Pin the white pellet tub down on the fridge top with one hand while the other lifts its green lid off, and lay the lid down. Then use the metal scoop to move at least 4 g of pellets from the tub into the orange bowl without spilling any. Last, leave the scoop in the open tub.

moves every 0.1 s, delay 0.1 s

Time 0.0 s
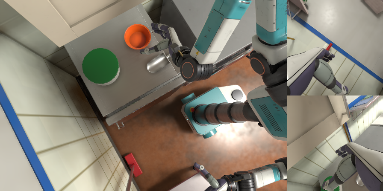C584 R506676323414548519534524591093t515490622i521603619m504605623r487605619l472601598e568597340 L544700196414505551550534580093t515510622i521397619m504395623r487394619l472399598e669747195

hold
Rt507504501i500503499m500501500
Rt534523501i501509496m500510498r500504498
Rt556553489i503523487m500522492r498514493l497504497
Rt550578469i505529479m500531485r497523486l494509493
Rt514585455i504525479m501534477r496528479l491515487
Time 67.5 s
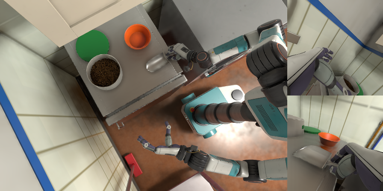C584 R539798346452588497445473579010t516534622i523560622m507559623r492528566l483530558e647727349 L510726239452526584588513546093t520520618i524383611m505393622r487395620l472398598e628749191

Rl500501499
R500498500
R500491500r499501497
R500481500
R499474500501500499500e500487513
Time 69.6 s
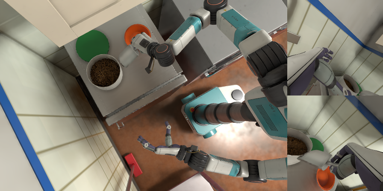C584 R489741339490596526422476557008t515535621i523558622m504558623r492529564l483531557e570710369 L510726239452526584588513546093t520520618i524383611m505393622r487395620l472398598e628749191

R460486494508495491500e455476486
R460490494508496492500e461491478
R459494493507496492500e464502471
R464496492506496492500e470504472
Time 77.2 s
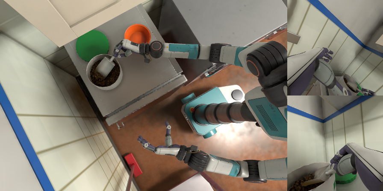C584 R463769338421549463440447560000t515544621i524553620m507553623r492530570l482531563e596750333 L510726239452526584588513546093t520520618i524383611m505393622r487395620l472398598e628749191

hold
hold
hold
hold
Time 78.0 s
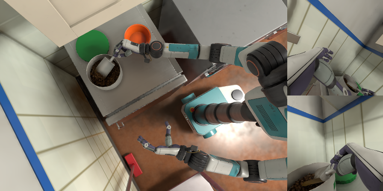C584 R463769338421549463440447560000t515544621i524553620m507553623r492530570l482531563e596750333 L510726239452526584588513546093t520520618i524383611m505393622r487395620l472398598e628749191

hold
hold
hold
hold
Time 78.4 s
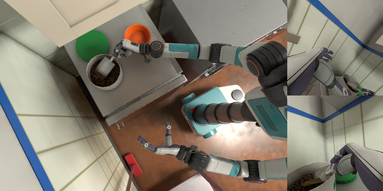C584 R463769338421549463440447560000t515544621i524553620m507553623r492530570l482531563e596750333 L510726239452526584588513546093t520520618i524383611m505393622r487395620l472398598e628749191

hold
hold
hold
hold
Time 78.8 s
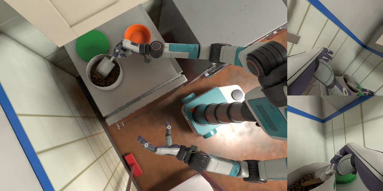C584 R463769338421549463440447560000t515544621i524553620m507553623r492530570l482531563e596750333 L510726239452526584588513546093t520520618i524383611m505393622r487395620l472398598e628749191

hold
hold
hold
hold
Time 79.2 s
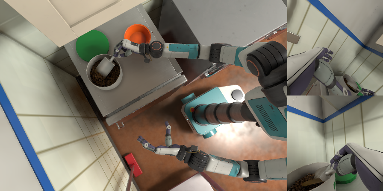C584 R463769338421549463440447560000t515544621i524553620m507553623r492530570l482531563e596750333 L510726239452526584588513546093t520520618i524383611m505393622r487395620l472398598e628749191

hold
hold
hold
hold
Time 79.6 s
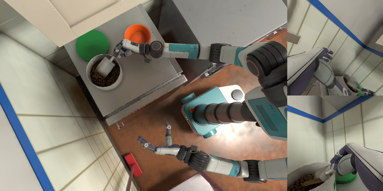C584 R463769338421549463440447560000t515544621i524553620m507553623r492530570l482531563e596750333 L510726239452526584588513546093t520520618i524383611m505393622r487395620l472398598e628749191

hold
hold
hold
hold
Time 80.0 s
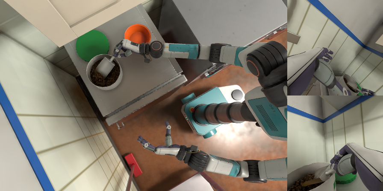C584 R463769338421549463440447560000t515544621i524553620m507553623r492530570l482531563e596750333 L510726239452526584588513546093t520520618i524383611m505393622r487395620l472398598e628749191

hold
hold
hold
hold
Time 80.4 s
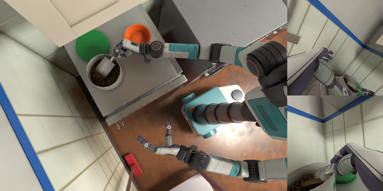C584 R463769338421549463440447560000t515544621i524553620m507553623r492530570l482531563e596750333 L510726239452526584588513546093t520520618i524383611m505393622r487395620l472398598e628749191

hold
hold
hold
hold
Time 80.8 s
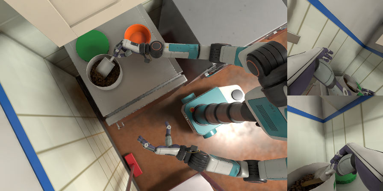C584 R463769338421549463440447560000t515544621i524553620m507553623r492530570l482531563e596750333 L510726239452526584588513546093t520520618i524383611m505393622r487395620l472398598e628749191

hold
hold
hold
hold
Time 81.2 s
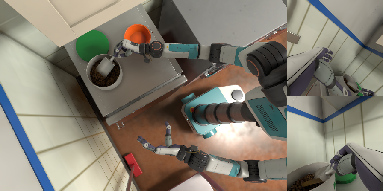C584 R463769338421549463440447560000t515544621i524553620m507553623r492530570l482531563e596750333 L510726239452526584588513546093t520520618i524383611m505393622r487395620l472398598e628749191

hold
hold
hold
hold
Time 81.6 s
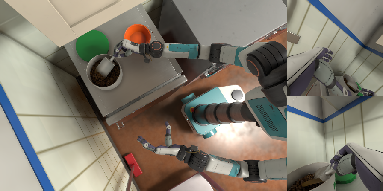C584 R463769338421549463440447560000t515544621i524553620m507553623r492530570l482531563e596750333 L510726239452526584588513546093t520520618i524383611m505393622r487395620l472398598e628749191

hold
hold
hold
hold
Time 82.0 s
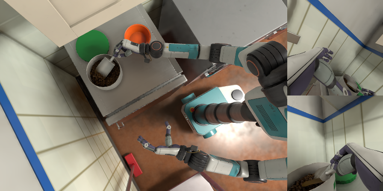C584 R463769338421549463440447560000t515544621i524553620m507553623r492530570l482531563e596750333 L510726239452526584588513546093t520520618i524383611m505393622r487395620l472398598e628749191

hold
hold
hold
hold
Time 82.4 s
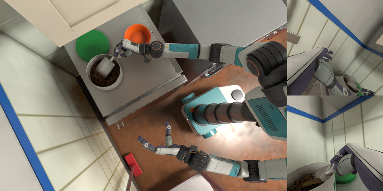C584 R463769338421549463440447560000t515544621i524553620m507553623r492530570l482531563e596750333 L510726239452526584588513546093t520520618i524383611m505393622r487395620l472398598e628749191

hold
hold
hold
hold
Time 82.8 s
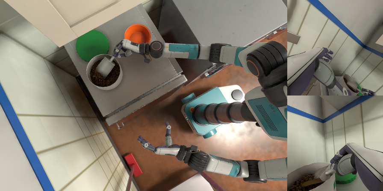C584 R463769338421549463440447560000t515544621i524553620m507553623r492530570l482531563e596750333 L510726239452526584588513546093t520520618i524383611m505393622r487395620l472398598e628749191

hold
hold
hold
hold
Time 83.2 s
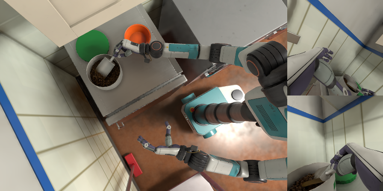C584 R463769338421549463440447560000t515544621i524553620m507553623r492530570l482531563e596750333 L510726239452526584588513546093t520520618i524383611m505393622r487395620l472398598e628749191

hold
hold
hold
hold
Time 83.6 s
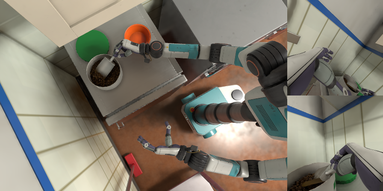C584 R463769338421549463440447560000t515544621i524553620m507553623r492530570l482531563e596750333 L510726239452526584588513546093t520520618i524383611m505393622r487395620l472398598e628749191

hold
hold
hold
hold
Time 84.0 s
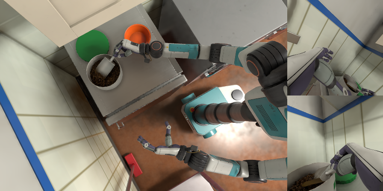C584 R463769338421549463440447560000t515544621i524553620m507553623r492530570l482531563e596750333 L510726239452526584588513546093t520520618i524383611m505393622r487395620l472398598e628749191

hold
hold
hold
hold
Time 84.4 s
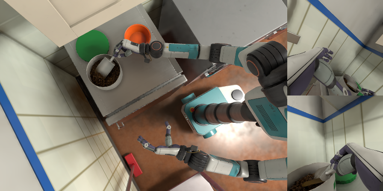C584 R463769338421549463440447560000t515544621i524553620m507553623r492530570l482531563e596750333 L510726239452526584588513546093t520520618i524383611m505393622r487395620l472398598e628749191

hold
hold
hold
hold
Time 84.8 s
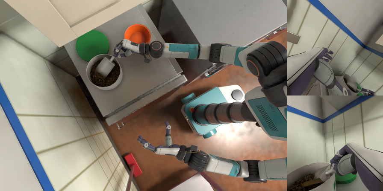C584 R463769338421549463440447560000t515544621i524553620m507553623r492530570l482531563e596750333 L510726239452526584588513546093t520520618i524383611m505393622r487395620l472398598e628749191

hold
hold
R501500500
hold
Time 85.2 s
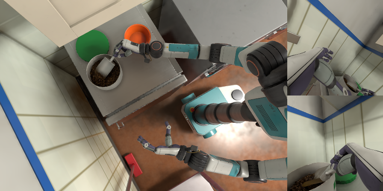C584 R463769338421549463440447560000t515544621i524553620m507553623r492530570l482531563e596750333 L510726239452526584588513546093t520520618i524383611m505393622r487395620l472398598e628749191

hold
hold
hold
hold
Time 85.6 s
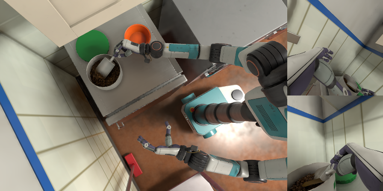C584 R463769338421549463440447560000t515544621i524553620m507553623r492530570l482531563e596750333 L510726239452526584588513546093t520520618i524383611m505393622r487395620l472398598e628749191

hold
hold
hold
hold
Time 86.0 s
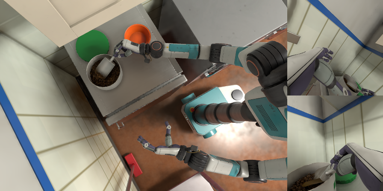C584 R463769338421549463440447560000t515544621i524553620m507553623r492530570l482531563e596750333 L510726239452526584588513546093t520520618i524383611m505393622r487395620l472398598e628749191

hold
hold
hold
hold
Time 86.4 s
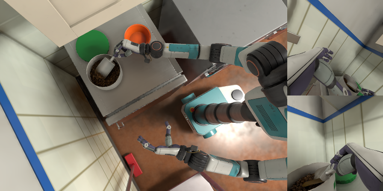C584 R463769338421549463440447560000t515544621i524553620m507553623r492530570l482531563e596750333 L510726239452526584588513546093t520520618i524383611m505393622r487395620l472398598e628749191

hold
hold
hold
hold
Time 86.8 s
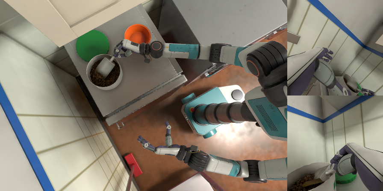C584 R463769338421549463440447560000t515544621i524553620m507553623r492530570l482531563e596750333 L510726239452526584588513546093t520520618i524383611m505393622r487395620l472398598e628749191

hold
hold
hold
hold
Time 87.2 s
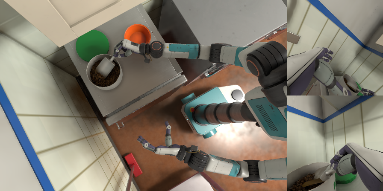C584 R463769338421549463440447560000t515544621i524553620m507553623r492530570l482531563e596750333 L510726239452526584588513546093t520520618i524383611m505393622r487395620l472398598e628749191

hold
hold
hold
hold
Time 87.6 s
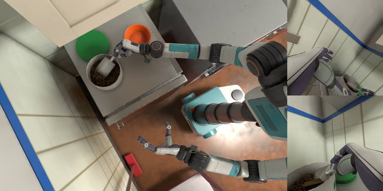C584 R463769338421549463440447560000t515544621i524553620m507553623r492530570l482531563e596750333 L510726239452526584588513546093t520520618i524383611m505393622r487395620l472398598e628749191

hold
hold
hold
hold
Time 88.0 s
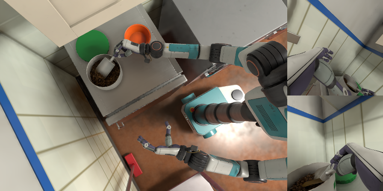C584 R463769338421549463440447560000t515544621i524553620m507553623r492530570l482531563e596750333 L510726239452526584588513546093t520520618i524383611m505393622r487395620l472398598e628749191

hold
hold
hold
hold
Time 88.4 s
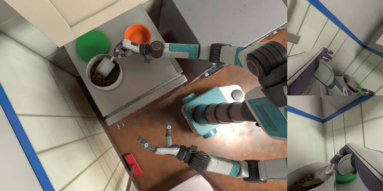C584 R463769338421549463440447560000t515544621i524553620m507553623r492530570l482531563e596750333 L510726239452526584588513546093t520520618i524383611m505393622r487395620l472398598e628749191

hold
hold
hold
hold
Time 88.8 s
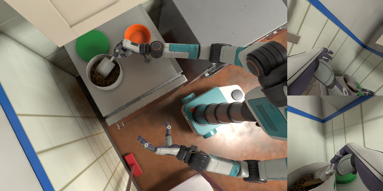C584 R463769338421549463440447560000t515544621i524553620m507553623r492530570l482531563e596750333 L510726239452526584588513546093t520520618i524383611m505393622r487395620l472398598e628749191

hold
hold
hold
hold
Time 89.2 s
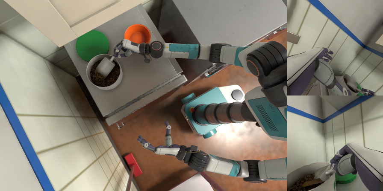C584 R463769338421549463440447560000t515544621i524553620m507553623r492530570l482531563e596750333 L510726239452526584588513546093t520520618i524383611m505393622r487395620l472398598e628749191

hold
hold
hold
hold
